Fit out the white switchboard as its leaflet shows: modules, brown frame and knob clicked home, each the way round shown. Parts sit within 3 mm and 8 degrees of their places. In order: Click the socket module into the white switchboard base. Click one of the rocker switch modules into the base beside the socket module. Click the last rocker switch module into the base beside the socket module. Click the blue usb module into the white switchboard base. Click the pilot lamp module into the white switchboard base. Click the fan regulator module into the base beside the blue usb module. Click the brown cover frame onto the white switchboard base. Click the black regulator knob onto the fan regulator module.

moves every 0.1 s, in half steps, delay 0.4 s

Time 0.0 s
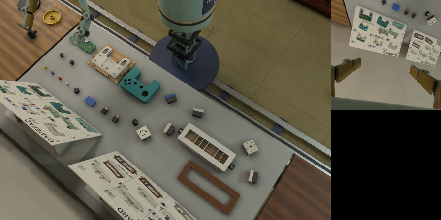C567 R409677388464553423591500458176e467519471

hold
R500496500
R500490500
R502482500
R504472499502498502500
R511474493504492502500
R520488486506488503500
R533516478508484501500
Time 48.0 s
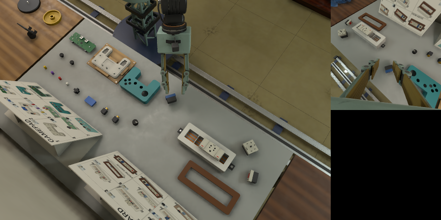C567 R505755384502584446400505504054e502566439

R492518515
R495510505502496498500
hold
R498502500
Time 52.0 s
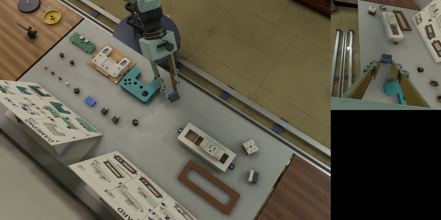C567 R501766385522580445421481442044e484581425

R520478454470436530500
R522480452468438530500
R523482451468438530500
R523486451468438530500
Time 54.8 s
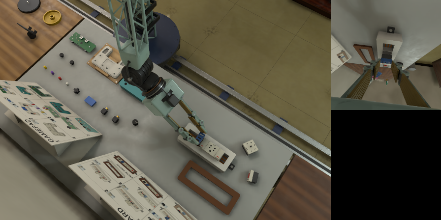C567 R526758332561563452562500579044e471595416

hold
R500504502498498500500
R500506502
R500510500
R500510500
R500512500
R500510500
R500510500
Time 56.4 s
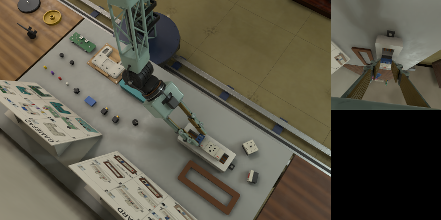C567 R526763333562562452561500579044e471599414

R500516500
R500518500
R500522500
R500524500
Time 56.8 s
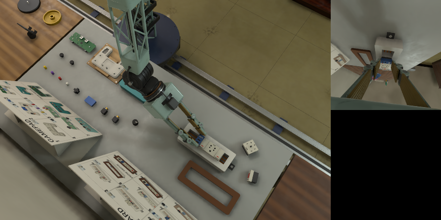C567 R526765333562562452561501579044e471601413

R500518500
hold
hold
hold
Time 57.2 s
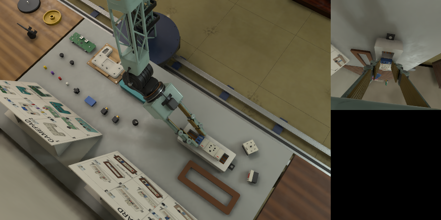C567 R526766332562562452561501579044e471603413

hold
hold
R500516500
hold
hold
R502512500
R502508500
R500506500
R500502500
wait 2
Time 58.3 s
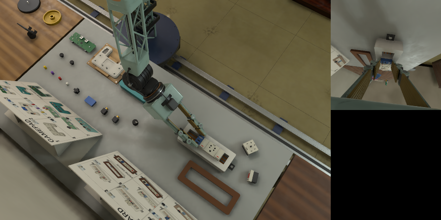C567 R526766332562561452561500579044e471603413

R500502500500500502515
hold
hold
hold
hold
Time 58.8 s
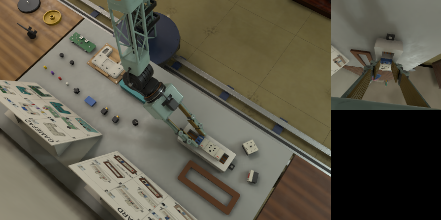C567 R526766332562562452561500579044e471603413

hold
hold
hold
hold
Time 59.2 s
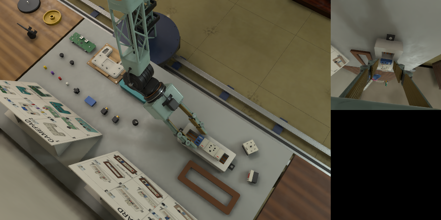C567 R526766332562562452561501579059e471602413

hold
R500494502
R498488502502500498500
R498474500502498498500
R503464494504496499500
R520458482506490499500
R539462465508484499504
R562474444510478501500
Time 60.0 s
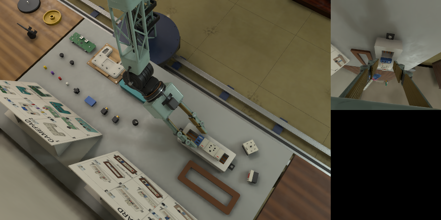C567 R526765333562562452561500579059e471601413

R580482430507476505500
R591494421507476509500
R595504420504480513500
R593516423502484518500
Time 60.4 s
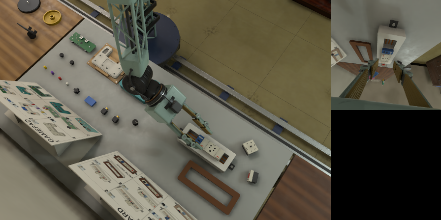C567 R531757328566564461554496584059e471597415

R588524431497488520500
R572528445496494518500
R554528461494498513500
R533520476495500507500
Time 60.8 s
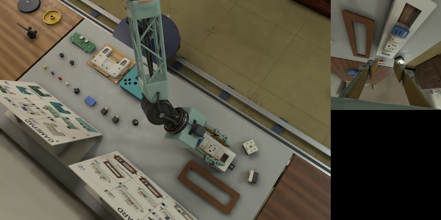C567 R550756311566572477539494592063e481608412

R517514490496502503500
R506506497
hold
hold
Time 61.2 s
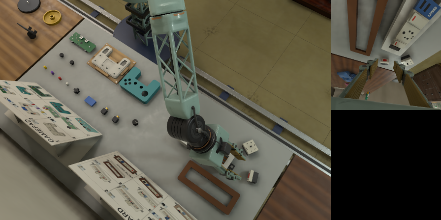C567 R563762301557580482533498594063e494623409

hold
hold
hold
hold
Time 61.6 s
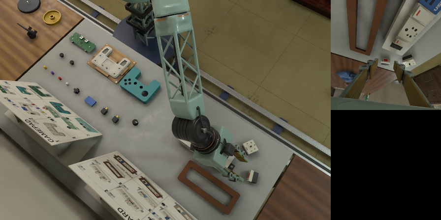C567 R564763300557580480534499594063e496624409

R504504499
R508510497
R515522494
R521532493
R525540491498500500500
R528540489
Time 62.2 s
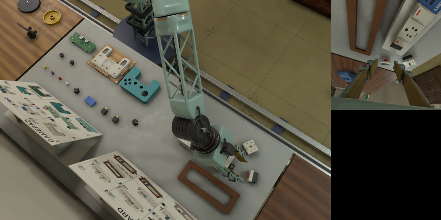C567 R564763300557580480534500594063e496624409

R523532491
R517526492
R511514495
R506508497
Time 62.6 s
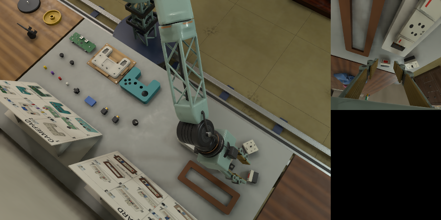C567 R568769299556580481533499594063e499632408

R502502498
hold
R500500500
R500500500500500500472
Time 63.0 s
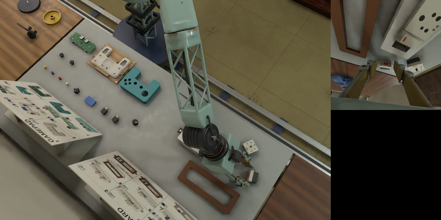C567 R572775297556580480534500594063e501639408

R500500500
hold
hold
hold
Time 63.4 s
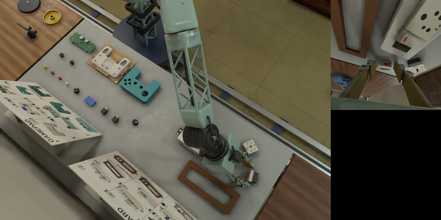C567 R573775297557580479534500594063e501639408

hold
hold
hold
R500494500
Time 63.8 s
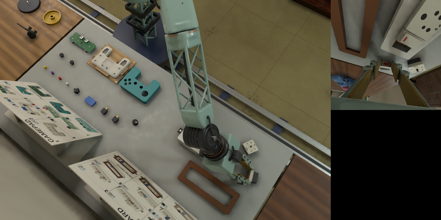C567 R573775297557580480534500594044e501639408

R500488500502504498500
R500476502506512497500
R498470502513520492500
R496464503524536487500
R494464503533548480500
R491466507537554477500
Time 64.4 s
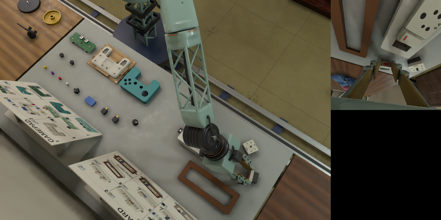C567 R573774297557580479535499594044e501638408

R489470509540556475500
R487472510542556473500
R484474512542556473500
R482476512542556473500
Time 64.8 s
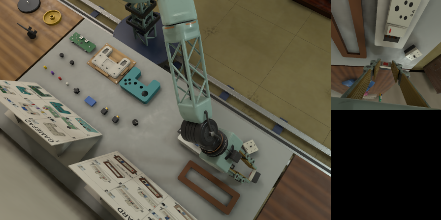C567 R572767298559578477556482581044e500630409

R480476514544556473500
R478478515546554474500
R478480515546554474500
R478482517546554474500
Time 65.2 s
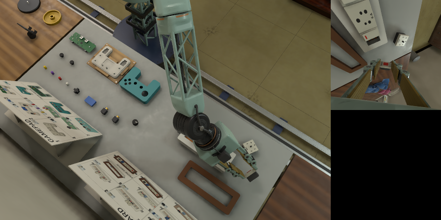C567 R569761300563573473576450541044e497622410

R478484517544554473500
R478486517544554473500
R477490519546554474500
R475492519546552472500
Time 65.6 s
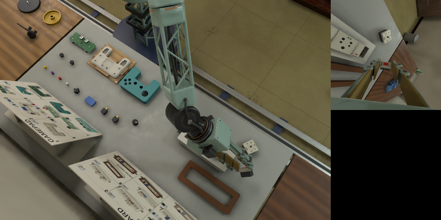C567 R565756303565570469570430490044e493615411

R475492519546552472500
R476494517544552471500
R478498517544554471500
R478502517544554471500
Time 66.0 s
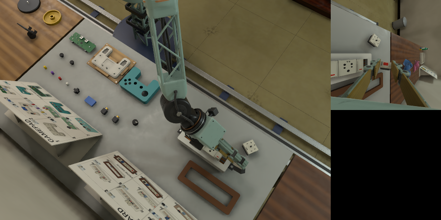C567 R560753306565567465541429443044e490608413

R480506516544554471500
R482512514544554471500
R484516512542552471500
R489520511535544476500
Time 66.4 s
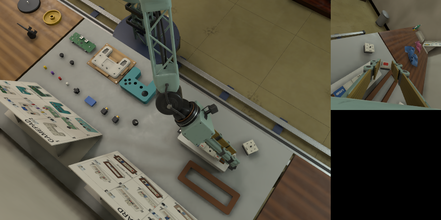C567 R555752310565565460498449414044e488603415

R493520507527534481500
R496516503517520490500
R498510502509510495500
hold
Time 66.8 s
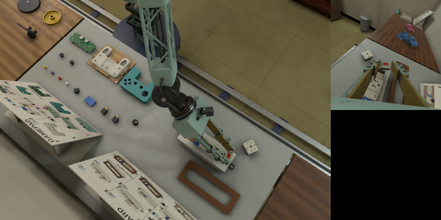C567 R551754313562565456455483412044e487601415

R500500500500502500500
hold
R500500500
hold
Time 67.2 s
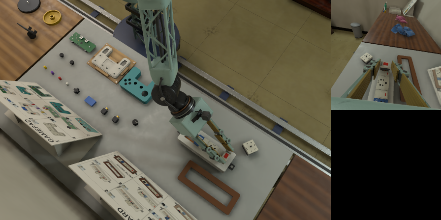C567 R549757314560565454440500420044e488602415

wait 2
R500502500
R500504500
R500506500
R500508500
R500510500
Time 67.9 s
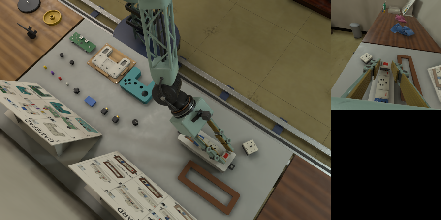C567 R549757314560565454439500421044e488602415

R500512500
R500512500
R500510500
R500510500
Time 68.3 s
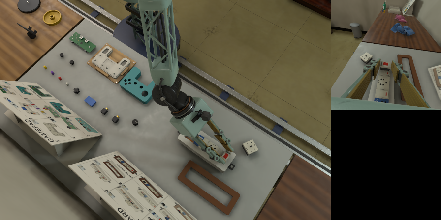C567 R549759314560565454439500421044e488603415

R500510500
R500512500
R500512500
R500512500
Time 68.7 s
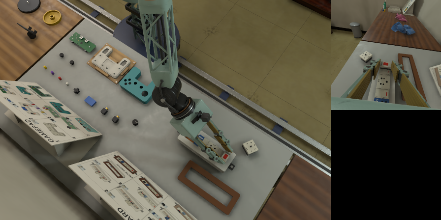C567 R549761314560565454439500421044e488605414

hold
hold
hold
hold
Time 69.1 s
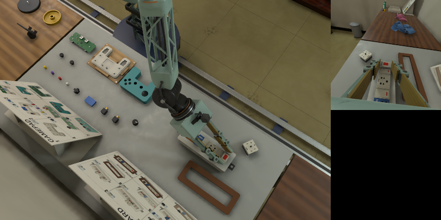C567 R550763314560565454439500421044e488607413

hold
R500502500500500500510
R500502500500500500508
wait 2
R502498500
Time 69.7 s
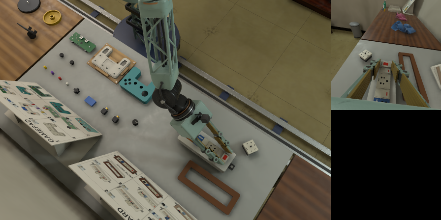C567 R550764314560565454439500421044e488607413

R504498497
R507496495
R507496495
R507496495
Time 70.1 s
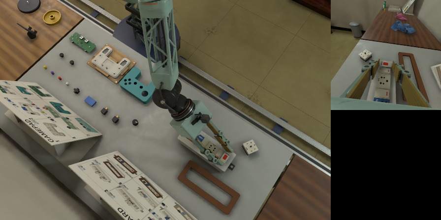C567 R550764314560565454439500421052e488608413

hold
hold
hold
R500498500500500500483
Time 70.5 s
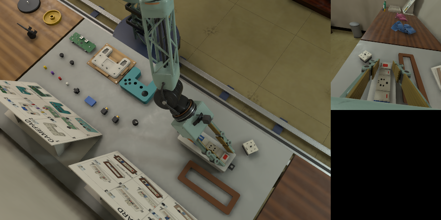C567 R551763313560565454439500421052e489608413

hold
hold
hold
hold
hold
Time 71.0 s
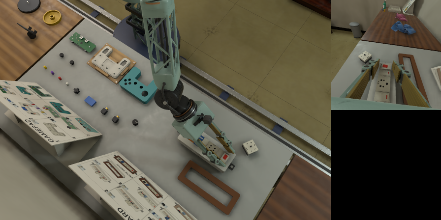C567 R551763313560565454439500421051e489608413

R500504500
R500508500
R500512500
R500512500
R500514500
R500516500
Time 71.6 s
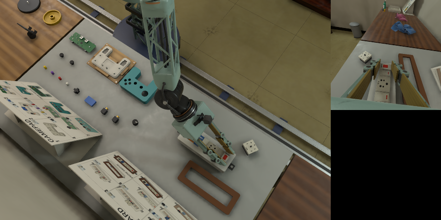C567 R551763313560565454439500421044e489608413

R500520500
R500522500
R500524500
R500522500
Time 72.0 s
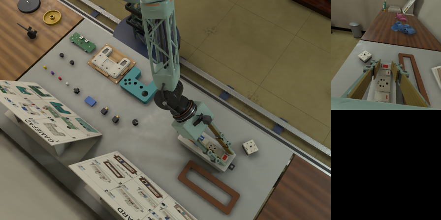C567 R551764313560565453439500421044e489609413

hold
R500502498500500500500
hold
hold
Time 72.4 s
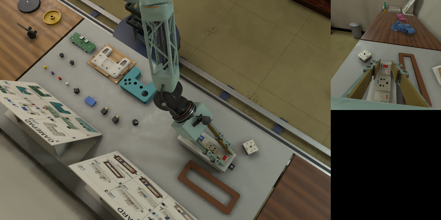C567 R551765313561564453439500421044e489610412

hold
hold
hold
hold
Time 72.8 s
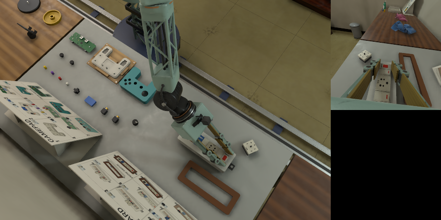C567 R551765313561564453439500421044e489610412

R500500498
hold
hold
R500500498500500500515
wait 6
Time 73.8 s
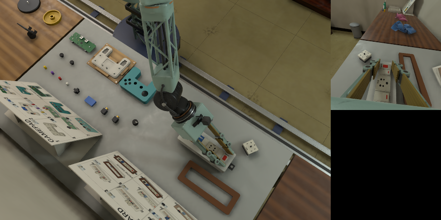C567 R551765313561564453439500421053e489610412

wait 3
R500496502
R498488502500498500500
R499476504498492500500
R503468504498486498506
R515464506498472498500
R528468506498460498500
